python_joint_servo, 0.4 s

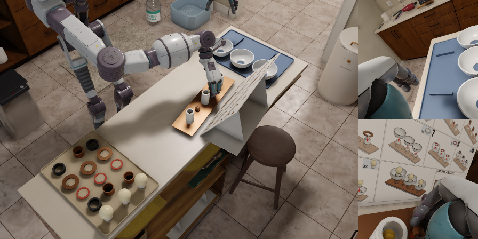R joints 95 -7 -89 76 37 -99 103, 710 289 42, 0 0 -100, 92 -39 0, 15, tips 17 41 152, 34 76 154, 9 77 153. L joints 116 119 -93 137 56 -76 67, 382 612 194, 1 0 -100, -70 -71 0, 119, tips 22 14 152, 34 -130 153, 9 -130 155. Torso joints 489. Camera 1557 -551 1267, -50 38 -78, 60 80 0
right.servo_j([1.660, -0.117, -1.551, 1.332, 0.654, -1.721, 1.803])
right.gripper.move(0.015)
right.move_thumb(0.017, 0.041, 0.152)
right.move_index(0.034, 0.076, 0.154)
right.move_middle(0.009, 0.077, 0.153)
left.servo_j([2.032, 2.085, -1.622, 2.394, 0.974, -1.325, 1.163])
left.gripper.move(0.119)
left.move_thumb(0.022, 0.014, 0.152)
left.move_index(0.034, -0.130, 0.153)
left.move_middle(0.009, -0.130, 0.155)
torso.move(0.489)

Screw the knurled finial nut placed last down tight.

right.servo_j([1.660, -0.119, -1.550, 1.328, 0.654, -1.725, 1.806])
right.gripper.move(0.020)
right.move_thumb(0.017, 0.038, 0.152)
right.move_index(0.034, 0.079, 0.154)
right.move_middle(0.009, 0.078, 0.153)
left.move_index(0.033, -0.130, 0.153)
